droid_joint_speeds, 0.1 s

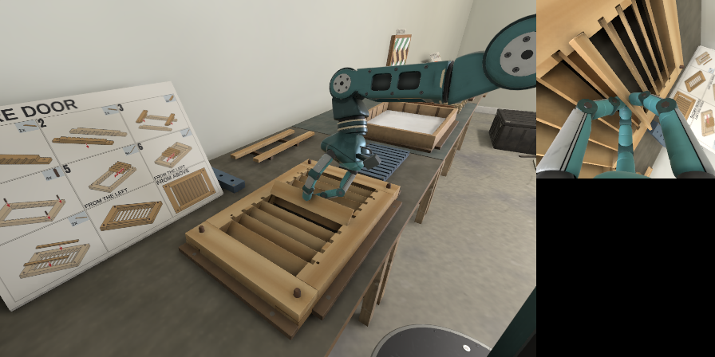R joints 32 15 68 18 -103 -33, 464 -94 50, 54 37 -76, 84 -23 49, 2, tips 0 -7 150, 12 7 152, -5 3 151. Torso joints 835. Base. Camera 475 393 357, 15 -86 -48, -99 -16 -2

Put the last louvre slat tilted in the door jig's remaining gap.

[0.00, -0.01, 0.01, 0.00, 0.00, 0.00, 1.00, 0.000, 0.000, 0.000, 0.000, 0.000, 0.000, 0.000, 0.000, 0.000, 0.000, 0.000, 0.000, 0.00]
